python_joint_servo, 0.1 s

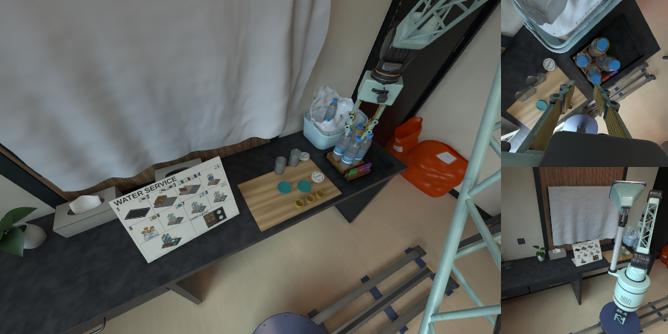R joints -10 41 90 0 48 5, 871 142 264, 2 0 -100, 9 -100 0, 52. Torso joints 124. Base. Camera 49 245 820, 58 30 -76, 46 -89 0
arm.servo_j([-0.170, 0.724, 1.566, -0.007, 0.836, 0.088])
arm.gripper.move(0.052)
torso.move(0.124)
base.move(0.000, 0.000, 0.000)

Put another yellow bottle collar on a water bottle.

arm.servo_j([-0.191, 0.686, 1.693, -0.003, 0.768, 0.108])
